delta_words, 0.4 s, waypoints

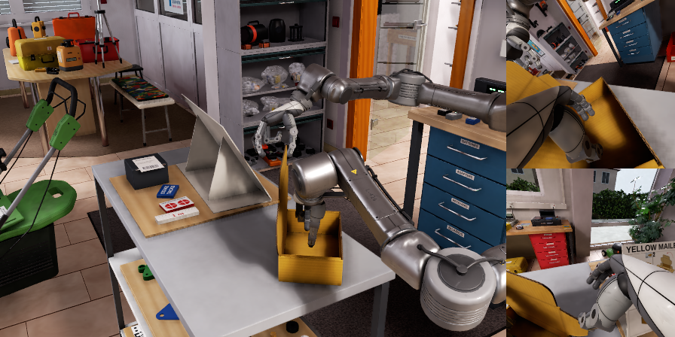R 51 469 1213, -5 86 -51, -99 0 11, 55, tips 13 16 134, 25 88 135, 6 86 135, -11 43 72. L 129 601 1007, -3 100 2, -6 2 -100, 54, tips 13 -16 134, 25 -86 135, 7 -86 135, -11 -43 71. Base. Camera 692, -1 39 92, 100 2 0

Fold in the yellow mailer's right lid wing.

R left 22 down 2 near 2 tipnear 1 cw 1 close 8t500507500i500496500m500496500r500500499 L left 15 down 65 away 5 tipaway 1 close 1t500499500i500500500m500502499r501500500 B500500500
